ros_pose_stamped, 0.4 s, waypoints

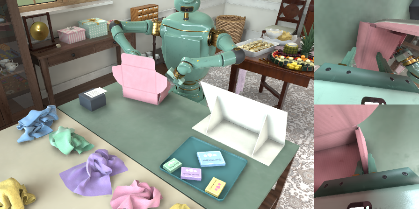R 578 -181 812, 44 3 -90, 9 -100 1, 9. L 545 79 876, 4 -59 -81, 8 -80 59, 59. Base. Camera 1829 748 1625, -74 -42 -52, -50 87 1
right_pose: {position: {x: 0.5783, y: -0.1809, z: 0.8123}, orientation: {x: -0.973, y: -0.046, z: -0.225, w: 0.006}}
right_gripper: {position: 0.0093}
left_pose: {position: {x: 0.5446, y: 0.0788, z: 0.8761}, orientation: {x: 0.949, y: 0.045, z: 0.006, w: 0.311}}
left_gripper: {position: 0.0595}
base: {forward: 0.0000, left: 0.0000, turn_left: 0.000}

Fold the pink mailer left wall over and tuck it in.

right_pose: {position: {x: 0.5774, y: -0.1797, z: 0.8048}, orientation: {x: -0.975, y: -0.046, z: -0.219, w: 0.003}}
right_gripper: {position: 0.0061}
left_pose: {position: {x: 0.5459, y: 0.0692, z: 0.8721}, orientation: {x: 0.959, y: 0.045, z: 0.006, w: 0.278}}
left_gripper: {position: 0.0594}
base: {forward: 0.0000, left: 0.0001, turn_left: 0.000}
